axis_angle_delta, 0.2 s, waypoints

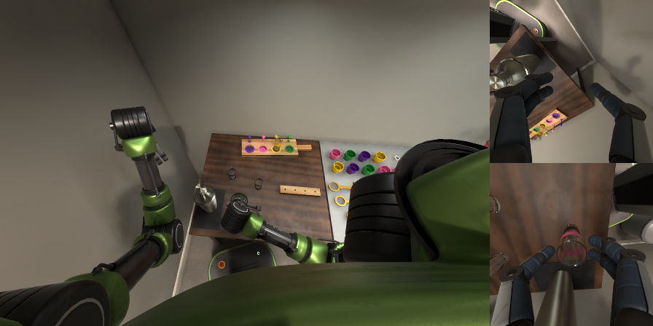R 298 -50 95, 0 0 -100, -94 35 0, 50, tips 0 -34 146, 12 33 147, -12 33 147. L 536 200 322, 0 0 -100, 90 43 0, 56, tips 0 37 146, 12 -35 146, -12 -35 146. Base. Head -15 60. Camera 97 -18 885, 48 -13 -87, -27 -96 0

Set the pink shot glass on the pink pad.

right position: 0.0 0.0 -0.1; rotation: 0.77 -0.64 0.10 0.1; gripper: 4.9; thumb: 0.0 0.2 0.0; index: 0.0 -0.2 0.0; middle: 0.0 -0.2 0.0
left position: 0.0 0.0 0.0; gripper: 5.6; thumb: 0.0 0.0 -0.1; index: 0.0 -0.1 0.0; middle: 0.0 -0.1 0.0
